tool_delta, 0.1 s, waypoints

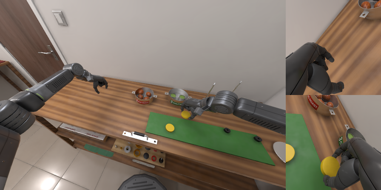R 259 465 339, 0 100 -1, -42 1 91, 30, tips 15 15 124, 15 76 125, 6 44 65, -10 41 58, -22 41 53. L -292 443 535, 0 100 0, -57 0 -82, 35, tips 15 -12 124, 15 -81 125, 6 -43 74, -10 -40 66, -21 -39 60. Base. Head -6 39. Camera 541, 0 68 73, 100 -1 0

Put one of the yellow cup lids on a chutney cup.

R482522491500499512485t500507499i501493499m500499501r500500501l500500500 L499500500500500500501t500500500i500500500m500500499r500500500l499500499 B500501500 E495500
